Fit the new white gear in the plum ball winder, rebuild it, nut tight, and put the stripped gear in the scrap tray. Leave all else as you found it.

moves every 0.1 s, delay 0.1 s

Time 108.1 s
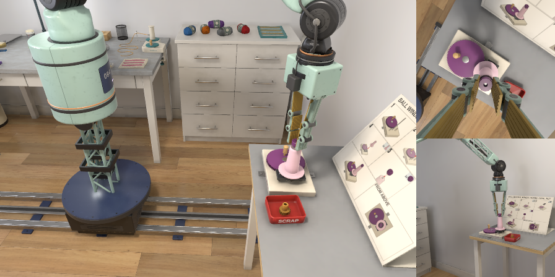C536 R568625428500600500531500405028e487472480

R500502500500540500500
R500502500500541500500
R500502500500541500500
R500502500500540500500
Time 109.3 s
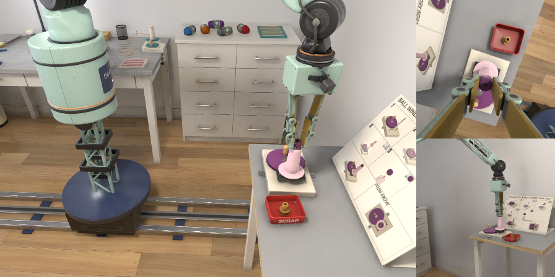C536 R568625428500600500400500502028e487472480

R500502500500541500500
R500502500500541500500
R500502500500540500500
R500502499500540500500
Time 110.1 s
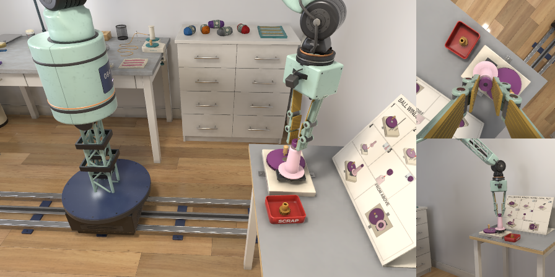C536 R568625428500600500467500595028e487472480

R500502500500540499500
R500502500500540500500
R500502500500535500500
R500502500500520500500
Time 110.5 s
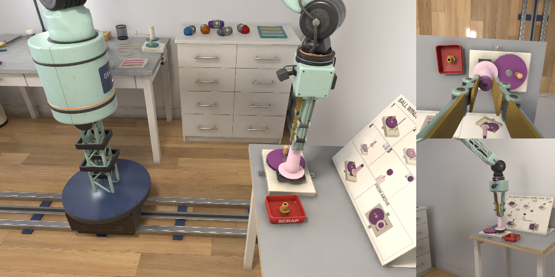C536 R568625428500600500524500597028e487472480

hold
hold
R500502499500500500510
hold
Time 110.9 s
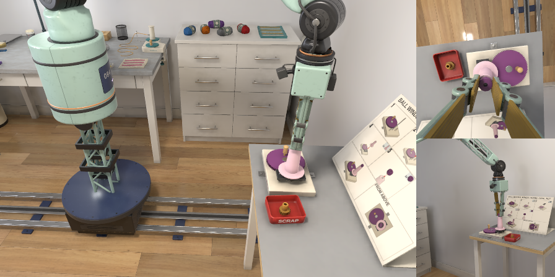C536 R568625428500600500530500595028e487472480

hold
R500501500
hold
R500499500500488500500
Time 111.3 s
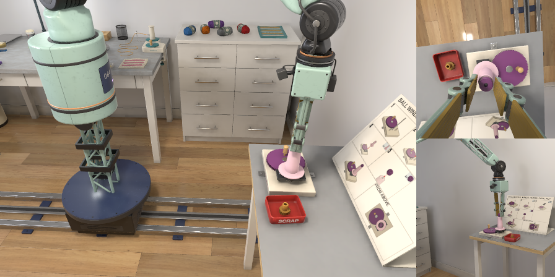C536 R568626428500600500530500595038e487472480

R500500500500471500500
R500500500500462500500
R500500500500460500500
R500500500500460500500
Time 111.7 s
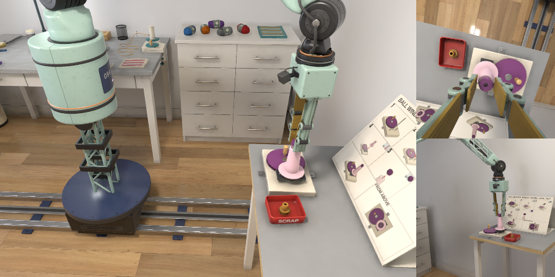C536 R568625428500600500480500598038e487472480

R500500500500460500500
R500500500500460500500
R500500500500460500500
R500500500500460500500
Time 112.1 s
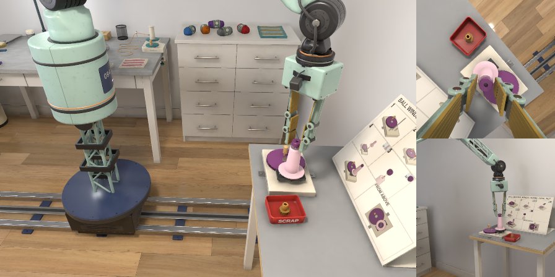C536 R568626428500600500427500568038e487472480

R500500500500460500500
R500500500500460500500
R500500500500460500500
R500500500500460500500
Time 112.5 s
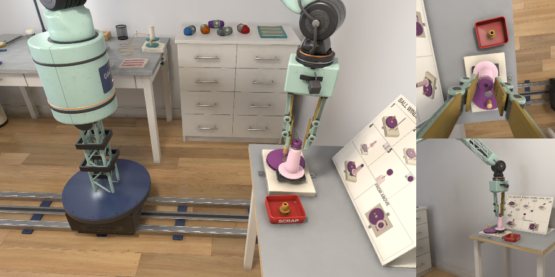C536 R568625428500600500401500514038e487472480

R500500500500460500500
R500500500500460500500
R500500500500460500500
R500500500500460500500
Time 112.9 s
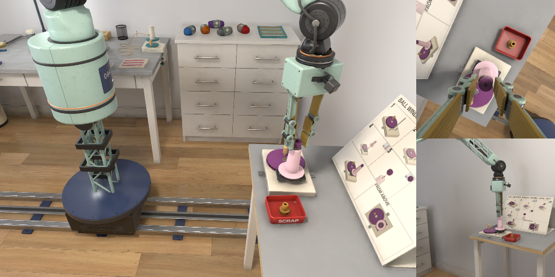C536 R568625428500600500411500455038e487472479

R500500500500461500500
R500500500500461500500
R500500500499460500500
R500500500499460500500
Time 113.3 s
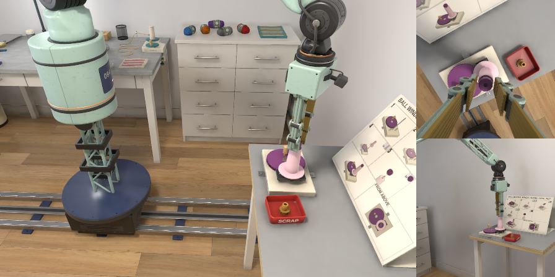C536 R568625428500600500452500412038e487472480

R500499500500460500500
R500500500500460500500
R500500500500460500500
R500500500500460500500
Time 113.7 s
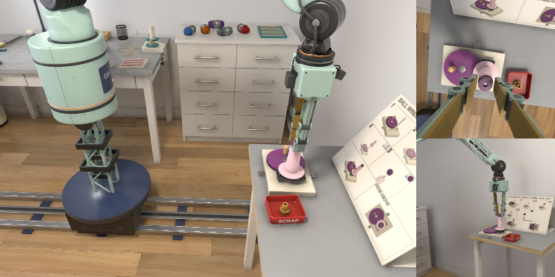C536 R568625428500600500504500400038e487472480

R500500500500460500500
R500500500500460500500
R500500500500461500500
R500500500500460500500
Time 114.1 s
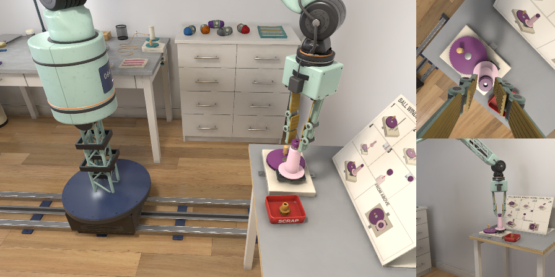C536 R568625428500600500560500420038e487472480

R500500500500460500500
R500500500500460500500
R500500500500460500500
R500500500500460500500
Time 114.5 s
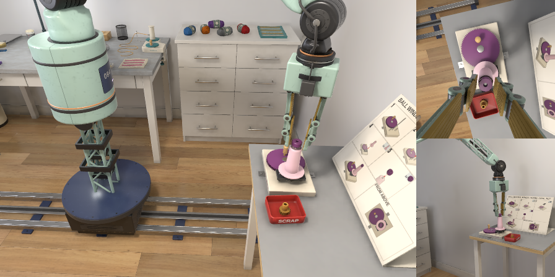C536 R568625428500600500597500477038e487472480

R500500500500460500500
R500500500500460500500
R500500500500460500500
R500500500500461500500
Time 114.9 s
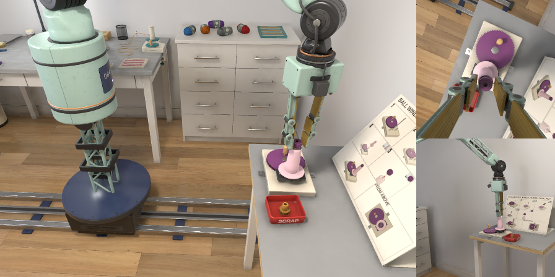C536 R568625428500600500593500537038e487472480

R500500500500462500500
R500500500500475500500
hold
hold
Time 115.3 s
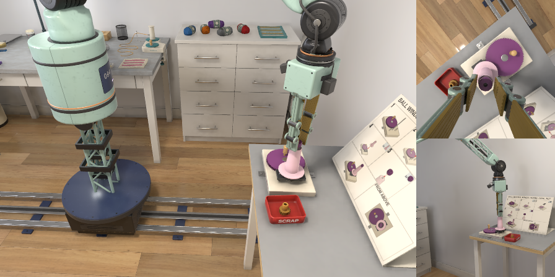C536 R568625428500600500573500568038e487472480

R500500500500501500462
hold
hold
hold
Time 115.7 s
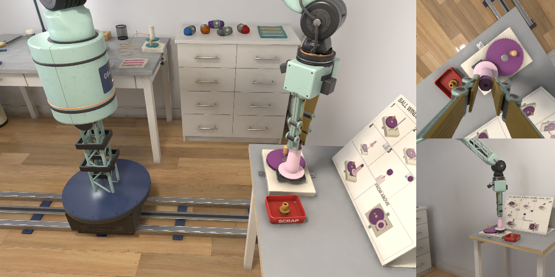C536 R568625428500600500574500568029e487472480

hold
hold
R500500500500502500500
R500500500500515500500
R500500500500531500500
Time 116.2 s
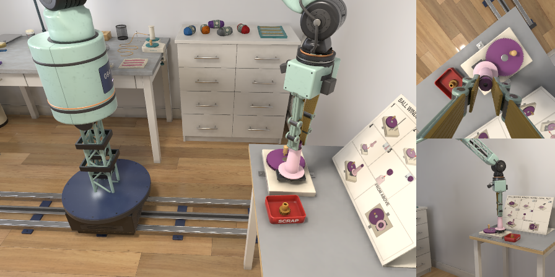C536 R568625428500600500574500567028e487472480

R500500500500539500500
R500500500500540500500
R500500500500540500500
R500500500500540500500
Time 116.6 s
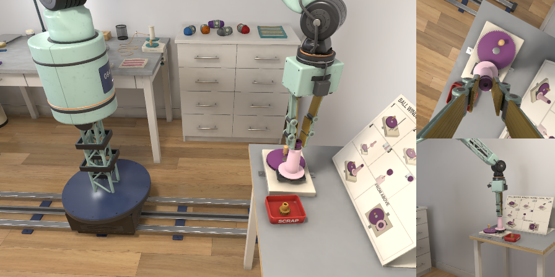C536 R568625428500600500599500513028e487472480

R500500500500540500500
R500500500500540500500
R500500500500540500500
R500500500500540500500
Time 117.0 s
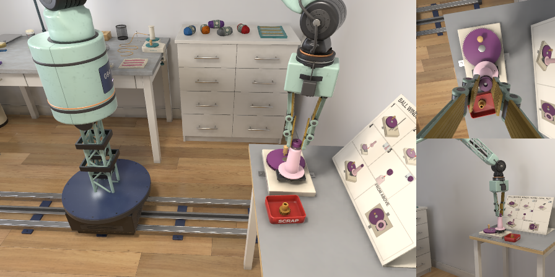C536 R568625428500600500589500454028e487472480

R500500500500540500500
R500500500500540500500
R500500500500540500500
R500500500500540500500
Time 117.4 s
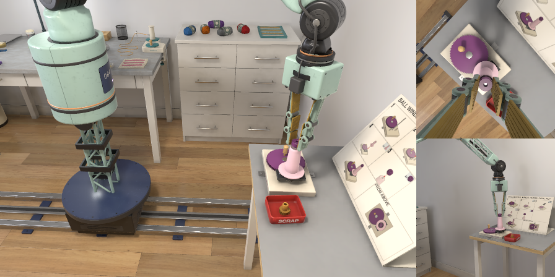C536 R568625428500600500546500411028e487472480

R500500500500540500500
R500500500500540500500
R500500500500540500500
R500500500500539500500
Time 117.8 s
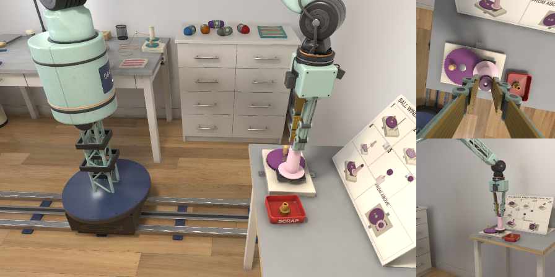C536 R568625428500600500494500400028e487472480

R500500500500540500500
R500500500500540500500
R500500500500540500500
R500500500500540500500
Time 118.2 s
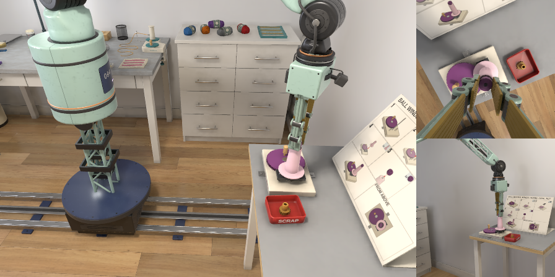C536 R568625428500600500433500426028e487472480

R500500500500540500500
R500500500500540500500
R500500500500540500500
R500500500500540500500
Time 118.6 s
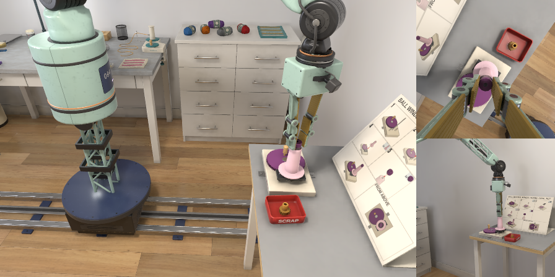C536 R568625428500600500402500478028e487472480

R500500500500540500500
R500500500500540500500
R500500500500540500500
R500500500500540500500
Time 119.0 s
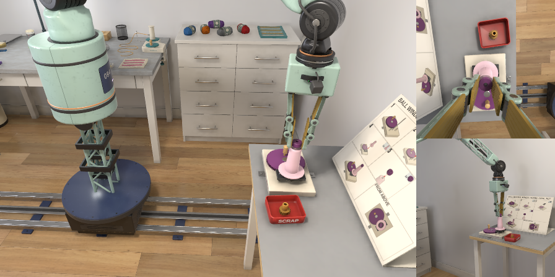C536 R568625428500600500407500538028e487472480

R500500500500540500500
R500500500500540500500
R500500500500540500500
R500500500501540500500
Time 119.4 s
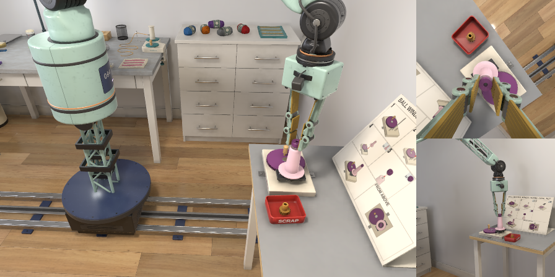C536 R568625428500600500446500584028e487472480

R500500500500540500500
R500500500500540500500
R500500500500540500500
R500500500500536500500
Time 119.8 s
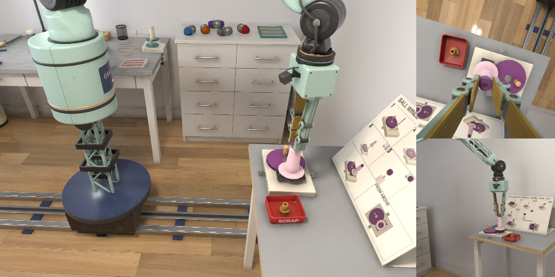C536 R568625428500600500504500600028e487472480

R500500500500521500500
hold
R500500500500501500500
hold
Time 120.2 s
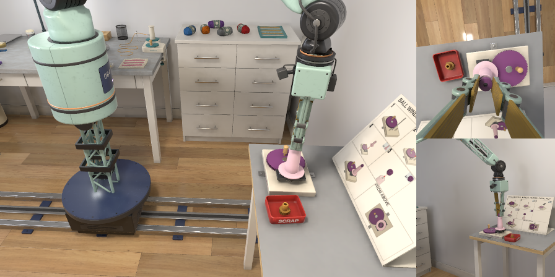C536 R568625428500600500530500596028e487472480

hold
R500500500500500500510
hold
hold
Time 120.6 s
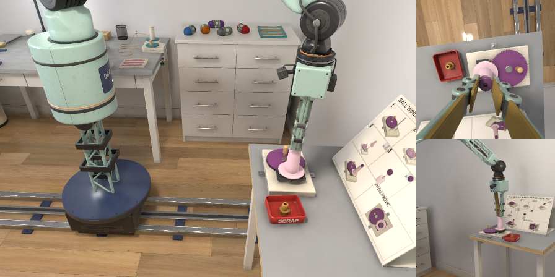C536 R568625428500600500530500595032e487472480

hold
R500500500500496500500
R500500500500481500500
R500500500500467500500
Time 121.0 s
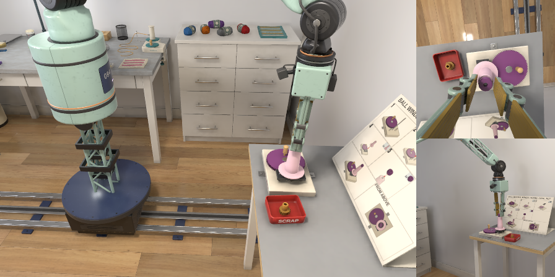C536 R568625428500600500524500597038e487472480

R500500500500461500500
R500500500500460500500
R500500500500459500500
R500500500500459500500
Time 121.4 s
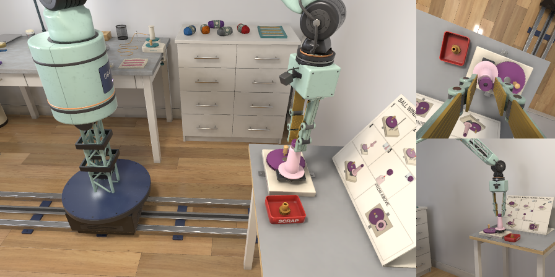C536 R568625428500600500467500594038e487472480

R500500500500460500500
R500500500500461500500
R500500500500460500500
R500500500500460500500
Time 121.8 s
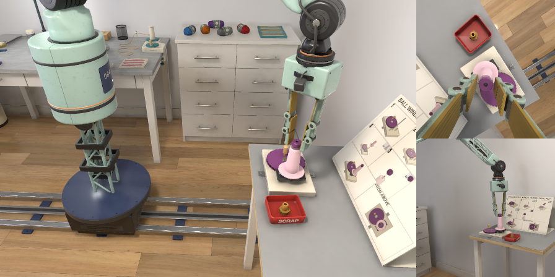C536 R568625428500600500419500558038e487472480

R500500500500460500500
R500500500500460500500
R500500500500460500500
R500500500500460500500
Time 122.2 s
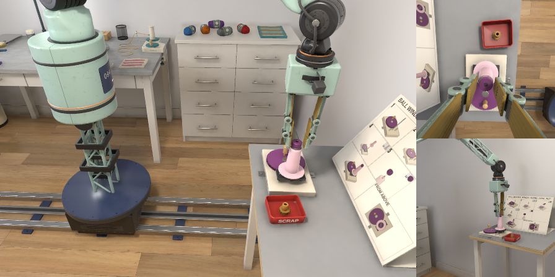C536 R568626428500600500400500501038e487472480

R500500500500460500500
R500500500500460500500
R500500500500460500500
R500500500500461500500
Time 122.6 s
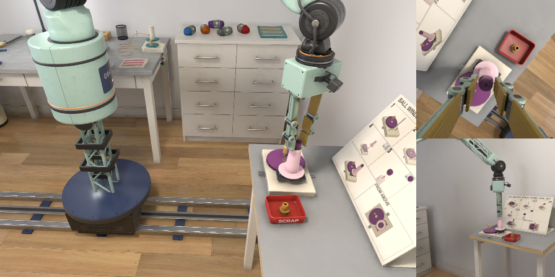C536 R569626428500600500414500449038e487472480

R500500499500461500500
R500500499500460500500
R500500500500460500500
R500500500499460500500
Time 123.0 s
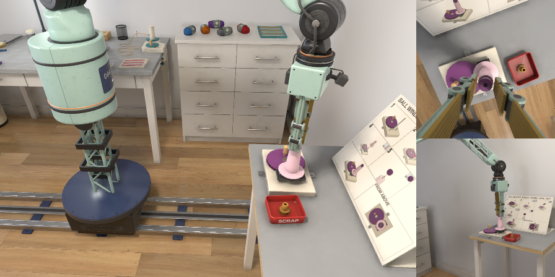C536 R569625428500600501465501406038e487472479

R500500500499460500500
R500500500500460500500
R500500500500460500500
R500500500500460500500
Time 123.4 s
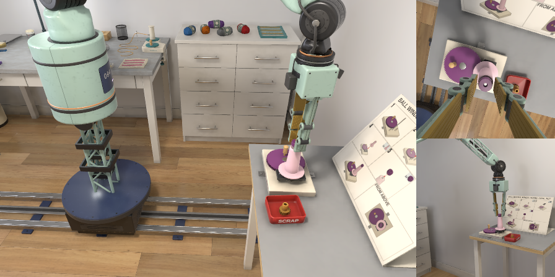C536 R569625428500600500525500403038e487472479

R500500501500460500500
R500500500500460500500
R500500500500460500500
R500500500500460500500
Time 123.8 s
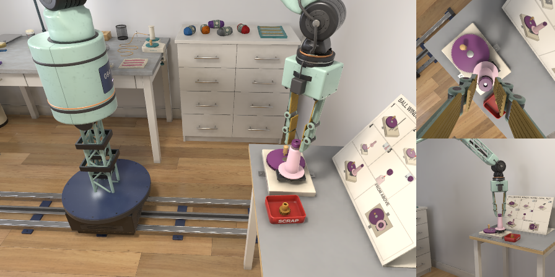C536 R569625428500600500576500435038e487472479

R500500500500460500500
R500500500500460500500
R500500500500460500500
R500500500500460500500
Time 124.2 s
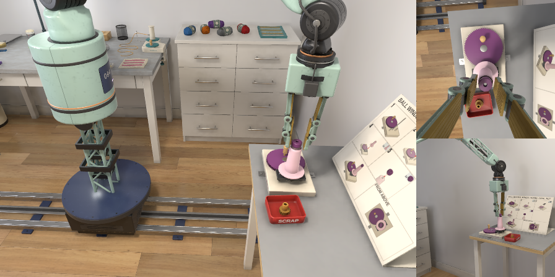C536 R568625428500600500600500490038e487472479

R500500500500460500500
R500500500500461500500
R500500500500461500500
R500500500500466499500
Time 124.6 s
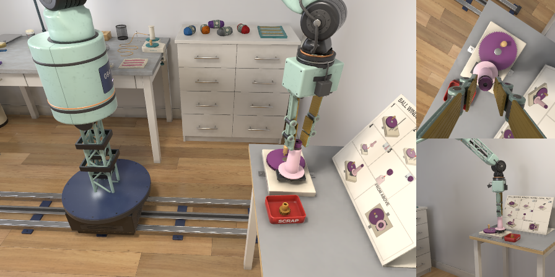C536 R569625428500600500591500542038e487473480

R500500500500482499500
R499500500500495500500
R500500500
R500500500500501500462
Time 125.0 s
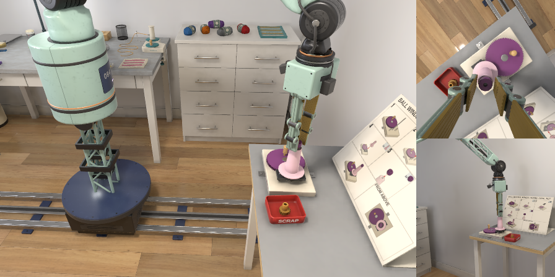C536 R568625428500600500573500568038e487472480

hold
hold
hold
hold
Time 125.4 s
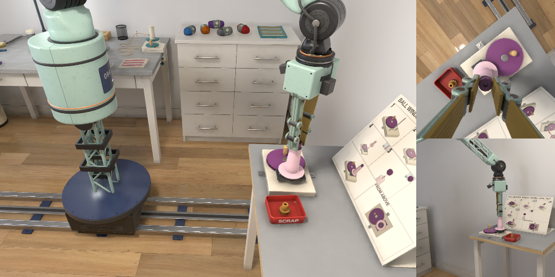C536 R568625428500600500574500568029e487472480

hold
R500500500500506500500
R500500500500522500500
R500500500500535500500
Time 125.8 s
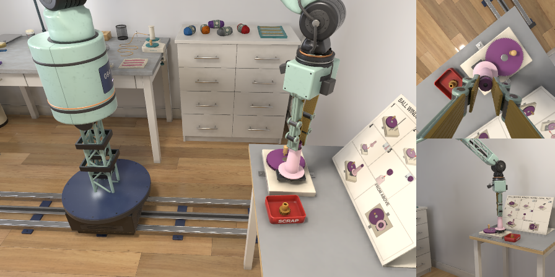C536 R568625428500600500579500562028e487472480

R500500500500539500500
R500500500500540500500
R500500500500540500500
R500500500500540500500
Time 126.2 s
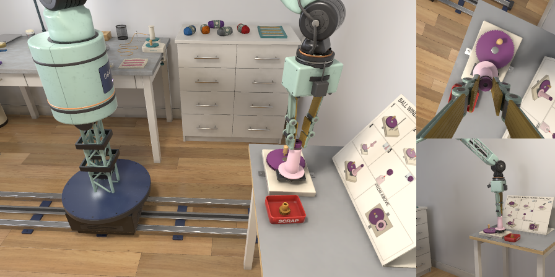C536 R568626428500600500600500507028e487472480

R500500500500540500500
R500500500500540500500
R500500500500540500500
R500500500500540500500
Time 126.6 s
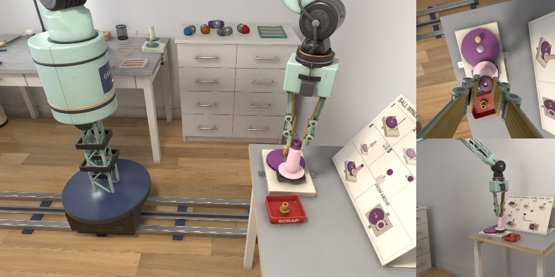C536 R568626428500600500586500448028e487472480

R500500500500540500500
R500500500500540500500
R500500500500540500500
R500500500500540500500
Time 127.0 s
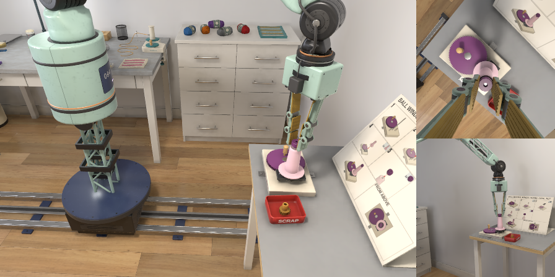C536 R568626428500600500548500412028e487472480

R500500500500540500500
R500500500500540500500
R500500500500540500500
R500500500500540500500
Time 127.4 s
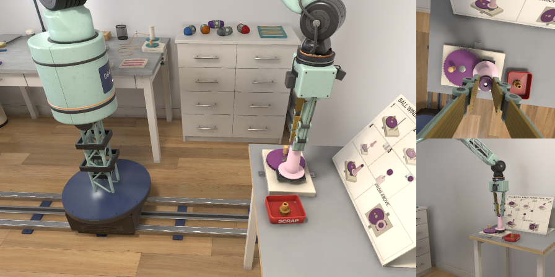C536 R568626428500600500489500401028e487472480

R500500500500540500500
R500500500500540500500
R500500500500540500500
R500500500500540500500
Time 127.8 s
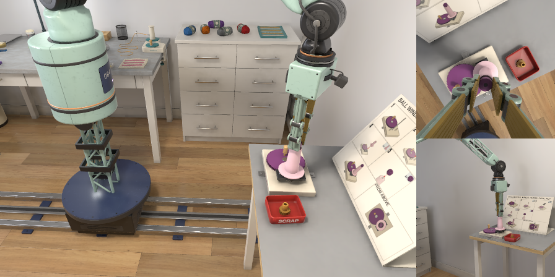C536 R568626428500600500434500425028e487472480

R500500500500540499500
R500500500500540499500
R500500500500540500500
R500500500501540500500
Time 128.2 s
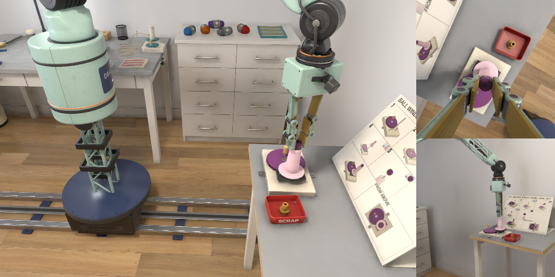C536 R568626428500600500401500484028e487472480

R500500500501540500500
R500500500500540500500
R500500500500540500500
R500500500500540500500
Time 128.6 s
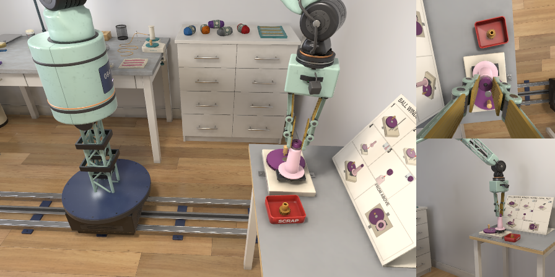C536 R568626428500600500410500543028e487472480

R500500500500540500500
R500500500500540500500
R500500500500540500500
R500500500500540500500
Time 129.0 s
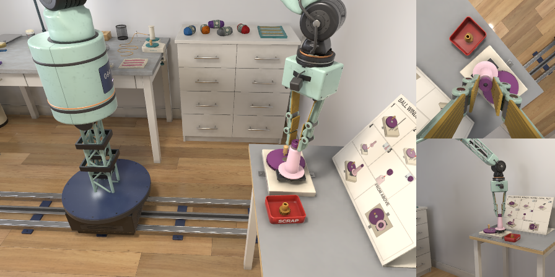C536 R568626428500600500451500587028e487472480

R500500500500540500500
R500500500500540500500
R500500500500540500500
R500500500500531500500
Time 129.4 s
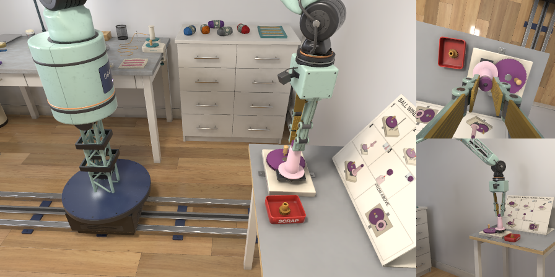C536 R568626428500600500510500600028e487472480

R500500500500515500500
hold
hold
R500500500500500500510
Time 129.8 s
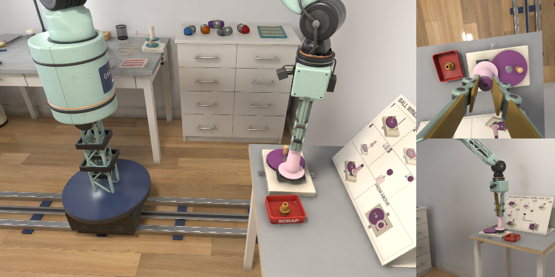C536 R568626428500600500530500595028e487472480

hold
hold
hold
R500500500500497500500
